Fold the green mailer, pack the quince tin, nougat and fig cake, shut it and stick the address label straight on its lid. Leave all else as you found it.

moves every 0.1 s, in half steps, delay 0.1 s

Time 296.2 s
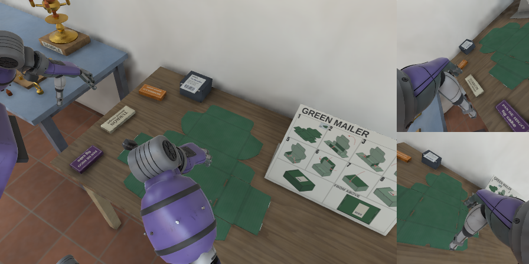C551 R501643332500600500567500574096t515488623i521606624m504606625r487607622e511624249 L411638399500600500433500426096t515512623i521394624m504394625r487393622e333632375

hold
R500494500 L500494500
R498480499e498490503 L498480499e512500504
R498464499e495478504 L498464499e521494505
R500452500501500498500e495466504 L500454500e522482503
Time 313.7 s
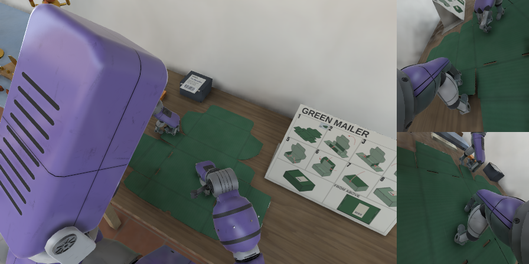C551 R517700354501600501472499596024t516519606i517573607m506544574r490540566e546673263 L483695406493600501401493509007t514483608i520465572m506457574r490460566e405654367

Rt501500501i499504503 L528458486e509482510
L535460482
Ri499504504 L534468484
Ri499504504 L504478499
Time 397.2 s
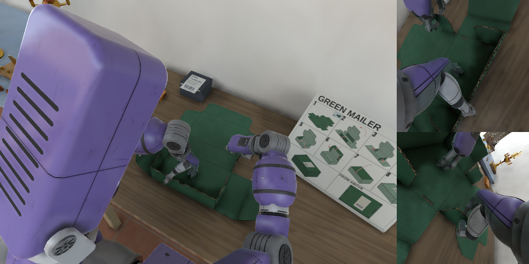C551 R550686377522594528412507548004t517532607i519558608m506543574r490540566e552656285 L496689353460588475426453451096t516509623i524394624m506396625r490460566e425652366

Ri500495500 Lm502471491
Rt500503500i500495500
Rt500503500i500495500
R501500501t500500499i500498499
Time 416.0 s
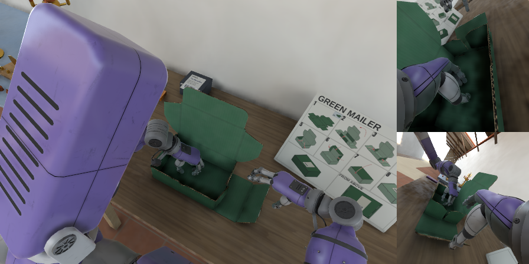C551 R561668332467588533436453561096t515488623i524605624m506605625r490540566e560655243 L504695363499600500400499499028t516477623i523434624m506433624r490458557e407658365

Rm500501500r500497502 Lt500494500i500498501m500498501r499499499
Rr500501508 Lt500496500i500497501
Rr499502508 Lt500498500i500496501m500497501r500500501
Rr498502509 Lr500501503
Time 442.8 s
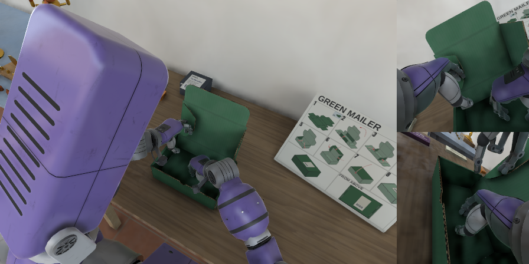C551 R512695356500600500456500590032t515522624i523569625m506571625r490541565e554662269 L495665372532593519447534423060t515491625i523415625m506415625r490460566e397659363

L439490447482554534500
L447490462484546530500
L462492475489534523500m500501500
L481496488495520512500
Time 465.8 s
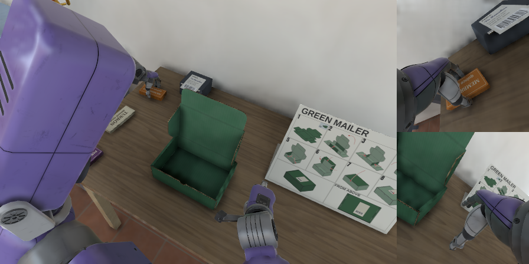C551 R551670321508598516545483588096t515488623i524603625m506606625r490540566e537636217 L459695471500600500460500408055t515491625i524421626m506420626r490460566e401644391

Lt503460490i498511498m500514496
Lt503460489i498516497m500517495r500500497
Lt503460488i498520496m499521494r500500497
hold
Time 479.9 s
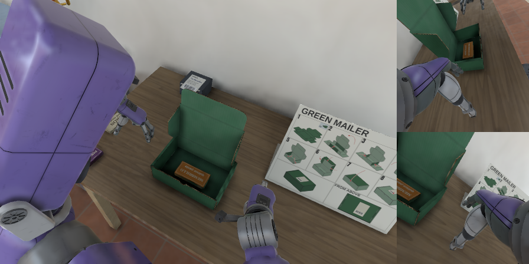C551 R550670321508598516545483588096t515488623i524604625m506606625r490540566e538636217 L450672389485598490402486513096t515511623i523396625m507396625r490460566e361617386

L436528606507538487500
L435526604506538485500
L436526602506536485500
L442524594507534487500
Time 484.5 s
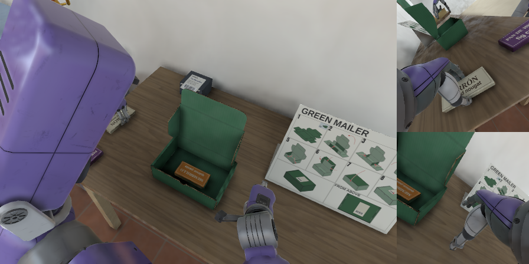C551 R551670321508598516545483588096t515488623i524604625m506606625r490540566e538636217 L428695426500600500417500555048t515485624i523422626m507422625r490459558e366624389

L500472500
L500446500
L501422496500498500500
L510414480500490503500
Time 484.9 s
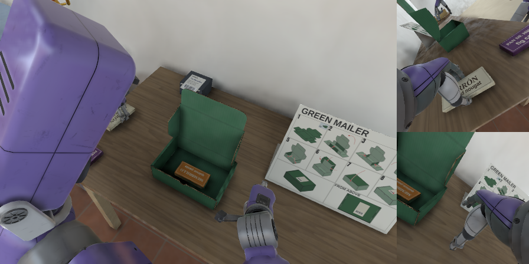C551 R551670321508598515545483588096t515488623i524604625m506606625r490540566e538636217 L428686425500600500417500555048t515485624i524422626m507422625r490458556e363621388

L522420459498480506500
L535438431496468512500
L545458409494458515500
L550466396494450518500
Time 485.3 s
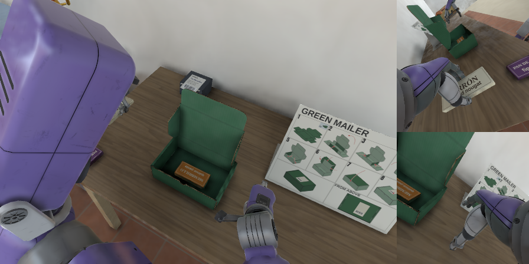C551 R551670321508598515545483588096t515488623i524604625m506606625r490540566e538636217 L433671414493600498408494539048t515485624i524422626m507422625r490458556e356617384

L553468393494446518500
L555470389492446519500
L556470388492446519500e526484521
L555472389494446518500
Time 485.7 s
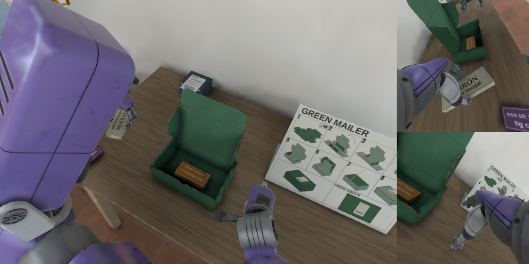C551 R550670321508598515545483588096t515488623i524604625m506606625r490540566e538636217 L444664390481598489402481501048t515485624i524422626m507422625r490458556e358615385

L553472393494446518500
L552472394492448519500
L554474401494448515500
L567484417500450510500
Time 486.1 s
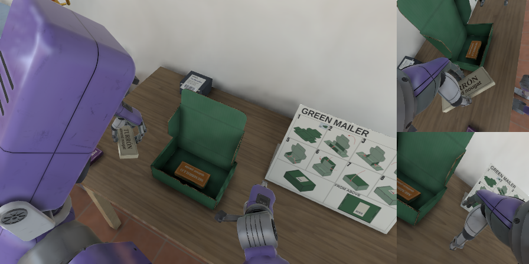C551 R551670321508598515545483588096t515488623i524604625m506606625r490540566e538636217 L455658366474594477412467465048t515485624i524422626m507422625r490458556e378611394

L580496437506454505500e643472524
L595510467514460495500e639474509
Re499502502 L610520491521462488500e636488497
L615526501526464484500e632498484
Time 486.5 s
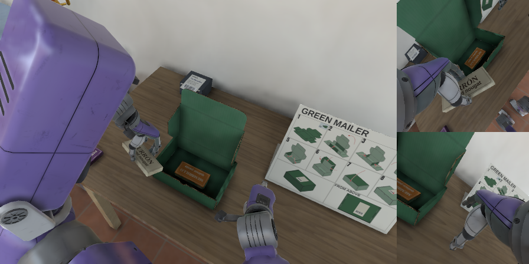C551 R551670321508599515545483588096t515488623i524604625m506606625r490540566e538636217 L474659354482595477429471436048t515485624i524422626m507422625r490458556e409606396

L618530504527466483500
L611536506526470484500
L596540510522474486500
L569554513517482490500
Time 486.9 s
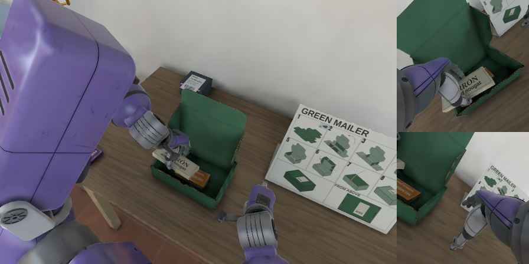C551 R551670321508599515545483588096t515488623i524604625m506606625r490540566e537636217 L499666355496600493445492417048t515485624i524422626m507422625r490458556e434609389

L544564517509488494500e542534479
L520568517e516536492
L508566513501498498500e504536498
L501558508501500498500e501534498
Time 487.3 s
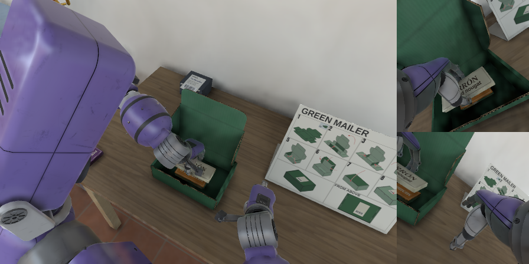C551 R551670321508598515545483588096t515488623i524604625m506606625r490540566e537636217 L508679358500600499451499413048t515485624i524422626m507422625r490458556e440617386

L499548504e502528497
L497534500
L498522499
L500510500
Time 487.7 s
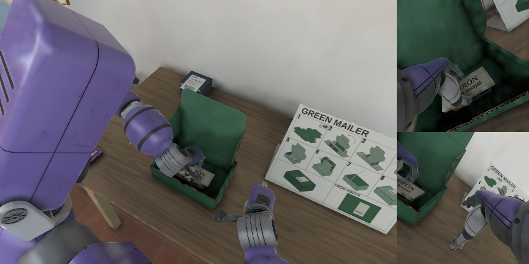C551 R551670321508598515545483588096t515488623i524604625m506606625r490540566e537636217 L508689359500600499451499413048t515485624i524422626m507422625r490458556e440621386

hold
hold
hold
L499502502
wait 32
L500504500t502473494i499515497m499513497r500499500
Lt500494500i500503500m500503500r500499500
Lt500501500i500499500m500499500r500501500
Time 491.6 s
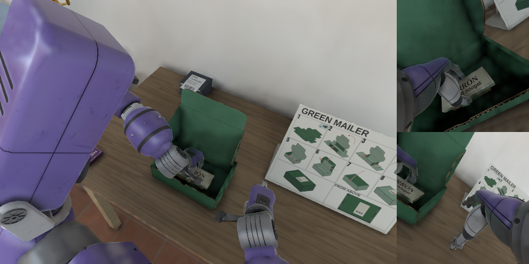C551 R550670321508598516545483588096t515488623i524604625m506606625r490540566e537636217 L508689359501600499451500413049t515486624i524422625m506422625r490457556e440621386

Lt500501500i500498500m500498500r500501500
Lt500501500i500498500m500498500
L499502502t500501500i500498500m500498500
Lt500507500i500494500m500494500r500500502
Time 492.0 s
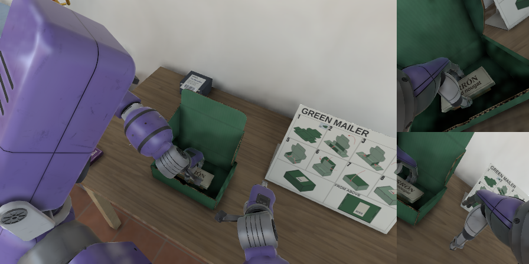C551 R551670321508598516545483588096t515488623i524604625m506606625r490540566e537636217 L508690359500600499451499413054t515489624i524419626m506419625r490458556e440622386

Lt500510500i500489500m500489500r500501505
Lt500513500i500485500m500485500r500500506
Lt500514500i500487500m500483500r500501506
Lt500513499i500489500m500485500r500501505
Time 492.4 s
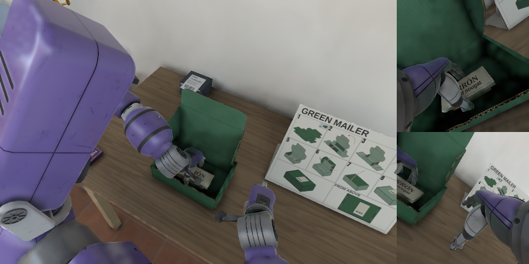C551 R551670321508598516545483588096t515488623i524604625m506606625r490540566e537636217 L508690359500600499451499413084t515503625i524404626m506403626r490459562e440622386

Li500495500m500492500
Li500496499
Lr500500501
hold
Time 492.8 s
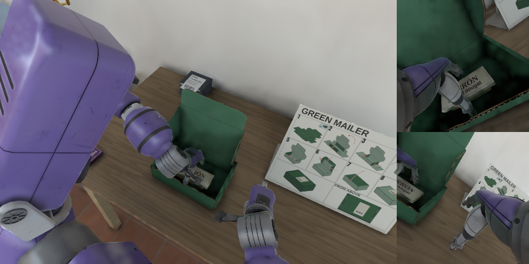C551 R551670321508598516545483588096t515488623i524604625m506606625r490540566e537636217 L508690359500600499451499413096t515510624i524397625m507395626r490460565e440622386

hold
L500496500i500499500
L500484500
L500466500
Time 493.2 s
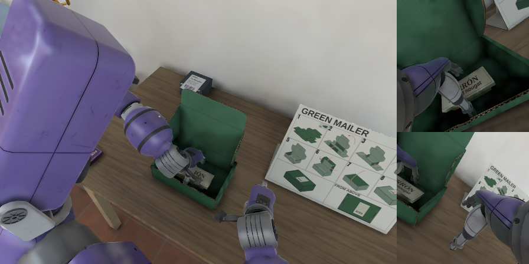C551 R551670321508598516545483588096t515488623i524604625m506606625r490540566e537636217 L508688359500600499451499413096t515511623i524395625m507395626r490460566e440621386

L500442500
L498426496500498500500e499454502
L493418490500494503500e504450498
L480426476499488504500e511456491
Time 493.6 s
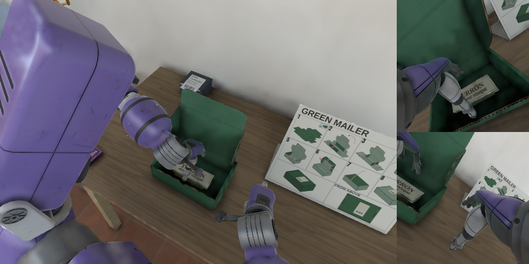C551 R551670321508598516545483588096t515488623i524604625m506606625r490540566e537636217 L507673358500600499453499412096t515511623i524396625m507395626r490460566e440612386

L461438452497478508500e524446480
Re500502500 L443452439497466510500e532426469
L426468445498458513500e528420464
L414486465497454515500e507420473
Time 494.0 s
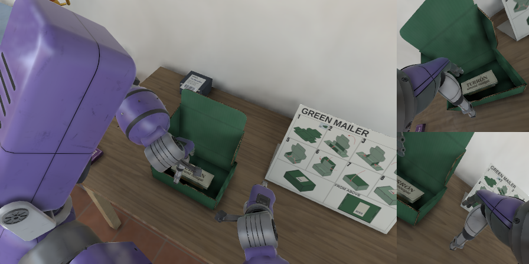C551 R551670321508598516545483588096t515488623i524604625m506606625r490540566e537636217 L495662347494600497475496403096t515511623i524396625m507395626r490460566e445598381

L401506500497452515500e483436490
L393520529497450515500e458448507
L392528548496452516500e443464521
L390532554496452516500e434494534
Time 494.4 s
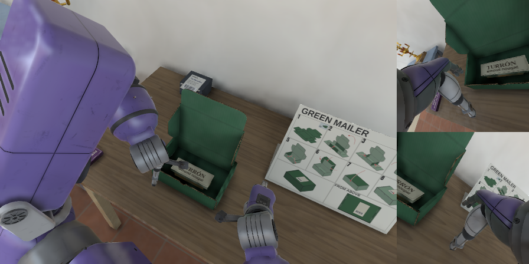C551 R551670321508598516545483588096t515488623i524604625m506606625r490540566e537636217 L472665351486599491511492401096t515511623i524396625m506395626r490460566e437586382

L389532555497452515500e422512543
L388534557497452515500e412522543
L388534557497452515500e402524540
L386534556497452515500e395528533
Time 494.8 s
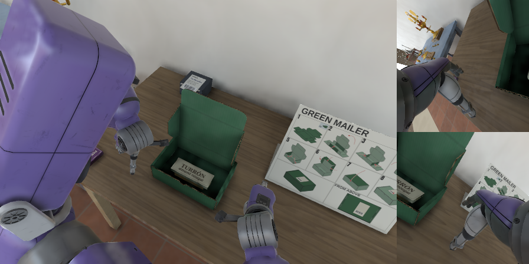C551 R551670321508598516545483588096t515488623i524604625m506606625r490540566e537636217 L448672364481597482546492412096t515511623i524396625m506395626r490460566e417590391

L390532554497452515500e387536527
L389532555497452515500e378544518
L391532555498454513500
L403530546498460513500
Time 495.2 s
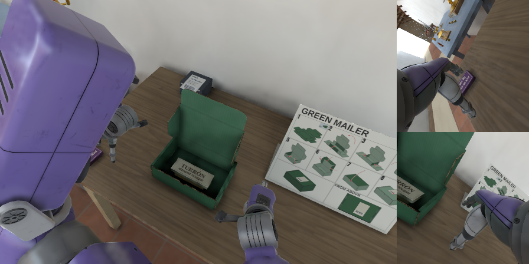C551 R551670321508598516545482588096t515488623i524604625m506606625r490540566e537636217 L424679375480594472575496434096t515511623i524396625m507395626r490460566e392599395

L429522533499472512500
L455514522500482507500
L480506510500492503500
hold
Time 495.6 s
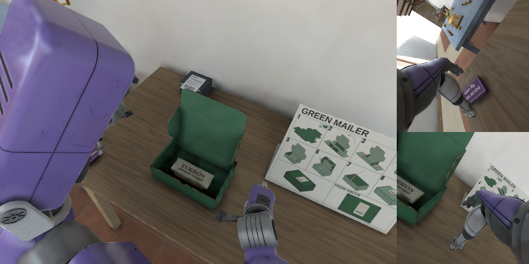C551 R551670321508598516545483588096t515488623i524604625m506606625r490540566e537636217 L413682380480593468584499446096t515511623i524396625m507395626r490460566e380603394

L500500500
hold
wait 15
L494516495t500494501i500504501m500503500
L487532491t500489501i500510501m500508500
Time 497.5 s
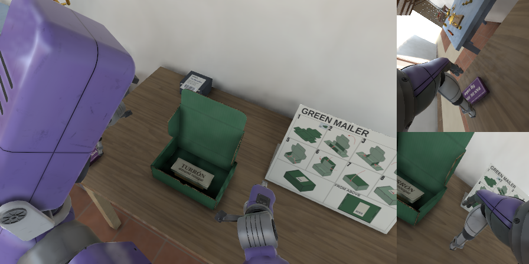C551 R551670321508598516545483588096t515488623i524604625m506606625r490540566e537636217 L413682380480593468584500446096t515511623i524396625m507395626r490460566e381603394

L483546486500502500500t500486501i500512501m500511500
L481552482t500489500i500510500m500511500e499536504
Re500504500 L486542485t500490500i500509500m500511500e496536502
L493524490t500489500i500509500m500512500e496528499
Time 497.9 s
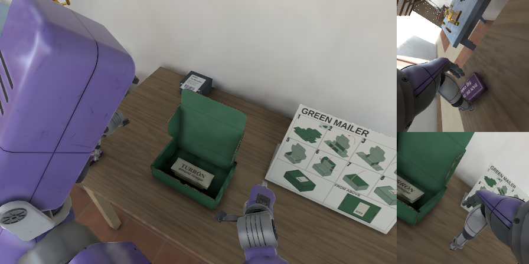C551 R551670321508599515545483588096t515488623i524604625m506606625r490540566e537637217 L409693377479592468584500445072t515496625i524409626m506408626r490460566e380610394

L498512496t500489500i500509500m500512500
Lt500490500i500509500m500512500
Lt500505500i500509500m500512500
Li500510499m500500499
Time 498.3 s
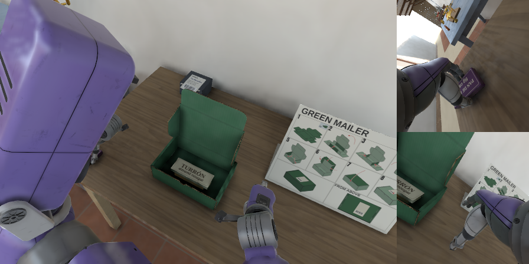C551 R551670321508598516545483588096t515488623i524604625m506606625r490540566e537636217 L409695376479593469584500445053t514487625i524418626m506419626r490460566e380612394

Lt501493499i500501499m500503498
Lt502472496i500502499m500506498r500500498
Lt504458490i499509499m499516496r500500497
Lt503460489i499515498m499518495
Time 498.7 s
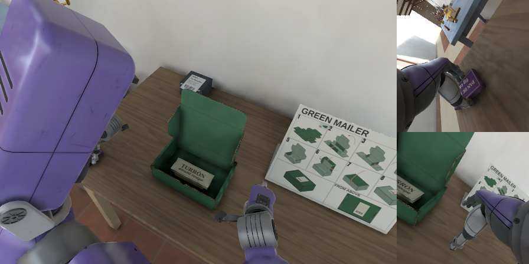C551 R551670321508598516545483588096t515488623i524604625m506606625r490540566e537636217 L409695376479593469584500445051t515486625i524420625m507421625r490460565e380612394

Lt503461488i499520496m499523493r500500497
L498498499r500500497
L498488499t502462488
L500472500i498519497r500500497
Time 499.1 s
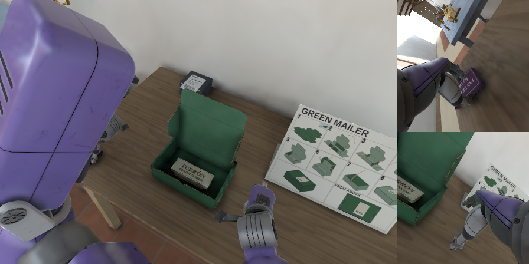C551 R551670321508598515545483588096t515488623i524604625m506606625r490540566e537636217 L409694376479593468584500445049t516485625i524420625m506421625r490460561e379611394

L502446501
L507426497500504500500t502461488r500499497
L521420491500510500500
L545428486500520500500e544456507
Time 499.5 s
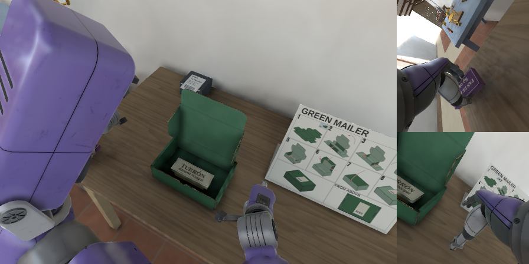C551 R550670321508598516545483588096t515488623i524604625m506606625r490540566e537636217 L410681375479593469582500443049t515485624i523420625m506421625r490459558e377606393

L578452474502532501500r500499499e598456518
L602474465499542502500e643456514
L612490457499548502500e662452498
L616492455500550500500r500499499e666444474
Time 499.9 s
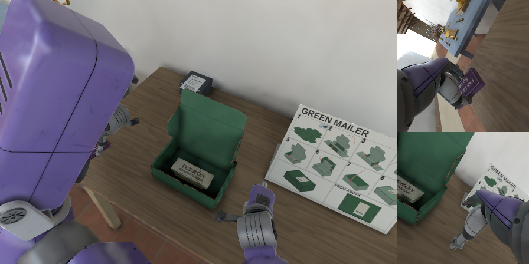C551 R551670321508599515545483588096t515488623i524604625m506606625r490540566e537637217 L427672369471593476565500424049t515485624i523420625m506421625r490458557e405596395

L616494455498550499500e651458458
L618494456498552499500e630476453
L618494456498552499500e618472439
L615494460498550499500e602474433
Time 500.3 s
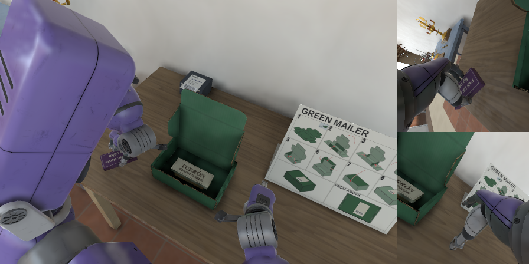C551 R551670321508599515545483588096t515488623i524604625m506606625r490540566e537637217 L452671360464592489531501405049t515485624i523420625m506421625r490457556e435588383

L619494465498550499500e585490440
L619492475498552499500e565500451
L621490489500552497500t501461489e550500457
L620488500500550497500e537508470
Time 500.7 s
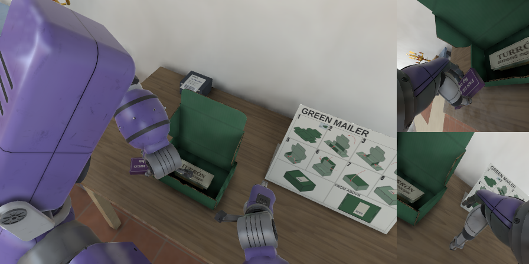C551 R551670321508599515545483588096t515488623i524604625m506606625r490540566e537637217 L478669353461592503492500400049t515485624i523420625m506421625r490457556e451587371

L619490509500550497500e530518479
L608498514500546497500e524524488
L586516520500536497500e517538500
L562534523500524497500e515562511
